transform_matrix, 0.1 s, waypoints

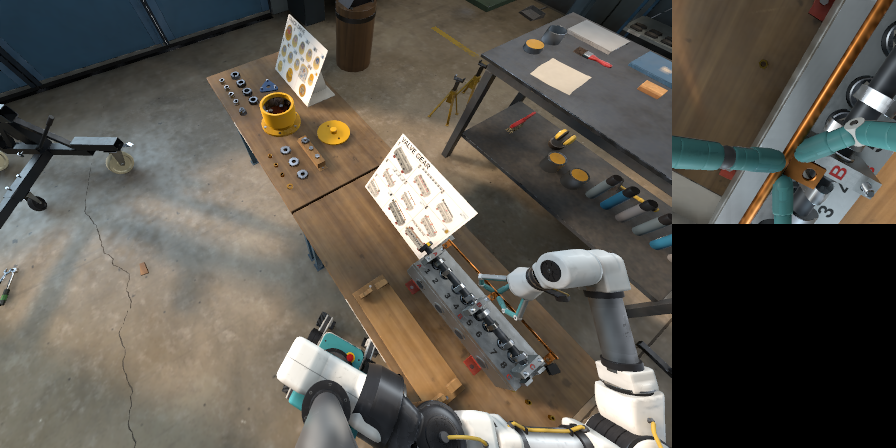R 457 -346 192, 1 -1 -100, -86 51 -1, 12, tips 0 -6 164, 14 7 167, -15 7 167. Base. Camera 95 19 1008, 39 21 -90, 46 -89 -1
matrix: -0.509 -0.861 0.009 0.457 -0.861 0.509 -0.009 -0.346 0.003 -0.012 -1.000 0.192; gripper: 0.012; thumb: 0.000 -0.006 0.164; index: 0.014 0.007 0.167; middle: -0.015 0.007 0.167
base: 0.000 0.000 0.000

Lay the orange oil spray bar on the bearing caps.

matrix: -0.513 -0.859 0.001 0.454 -0.859 0.513 -0.005 -0.344 0.004 -0.003 -1.000 0.191; gripper: 0.016; thumb: 0.000 0.008 0.156; index: -0.016 -0.007 0.144; middle: 0.015 -0.007 0.146
base: 0.000 -0.001 0.001
